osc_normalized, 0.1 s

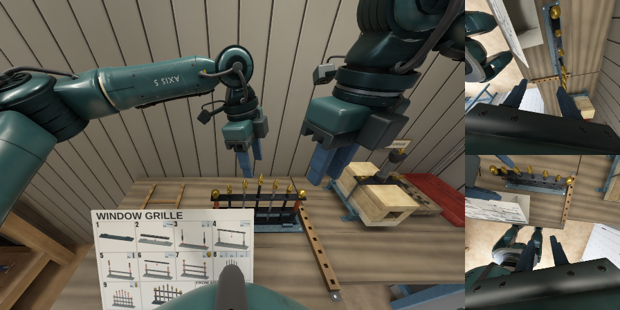R 300 -152 442, -1 0 -100, 34 -94 -1, 30. L 404 -52 376, -10 -24 -97, 90 -44 2, 60. Base. Camera 116 0 619, 80 0 -60, 0 -100 0

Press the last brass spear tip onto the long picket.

done
